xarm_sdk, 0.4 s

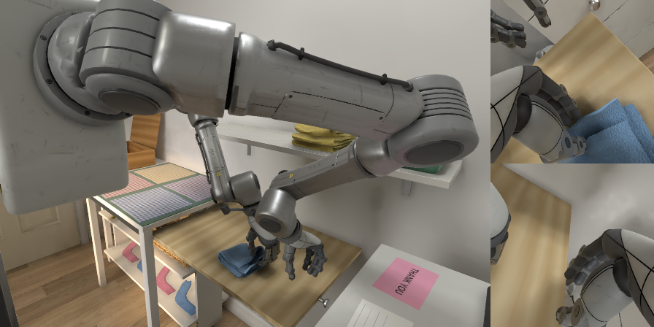R 498 -238 816, 0 0 -100, 97 -26 0, 39, tips 14 23 134, 25 78 135, 6 79 135, -11 79 132. L 515 -76 770, 9 28 -96, -8 96 27, 23, tips 15 -31 134, 25 -70 135, 7 -71 135, -11 -71 131. Base. Camera -69 -563 1299, 70 66 -29, 69 -72 2
right.set_servo_cartesian([497.6, -238.1, 816.2, 179.9, -0.2, 74.9])
right.set_gripper_position(321)
right.move_thumb(14.0, 23.0, 134.2)
right.move_index(24.7, 77.9, 135.2)
right.move_middle(6.4, 78.8, 135.1)
right.move_ring(-11.3, 79.1, 131.6)
left.set_servo_cartesian([514.8, -75.5, 769.6, 164.0, 6.2, -176.8])
left.set_gripper_position(192)
left.move_thumb(15.3, -30.9, 134.5)
left.move_index(24.6, -70.4, 135.4)
left.move_middle(6.5, -70.6, 135.4)
left.move_ring(-11.2, -70.9, 131.5)
base.move(0.0, 0.0, 0.0)

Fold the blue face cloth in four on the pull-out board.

right.set_servo_cartesian([497.5, -237.9, 816.3, 179.9, -0.1, 74.9])
right.set_gripper_position(322)
right.move_thumb(14.1, 22.8, 134.2)
right.move_ring(-11.3, 78.5, 131.5)
left.set_servo_cartesian([514.2, -92.0, 776.9, 167.1, 6.7, -176.9])
left.set_gripper_position(254)
left.move_thumb(14.4, -27.6, 134.5)
left.move_index(24.6, -73.8, 135.4)
left.move_middle(6.5, -74.0, 135.4)
left.move_ring(-11.2, -75.4, 131.5)
